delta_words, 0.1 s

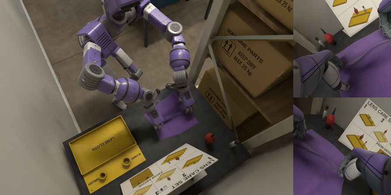R 55 1083 375, 1 100 0, 52 -1 -85, 0, tips 16 43 122, 20 57 124, 4 56 124, -12 53 122. L 220 1095 477, 0 100 0, -52 0 85, 50, tips 15 -14 124, 21 -79 126, 4 -79 125, -12 -80 122. Base. Camera 1110, -1 90 45, 100 1 0

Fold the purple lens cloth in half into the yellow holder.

R right 0t500505498i500493498m500498499r500501500 L down 2 tipaway 0 close 1t500497500i500502500m500502500r500502500 B500500500
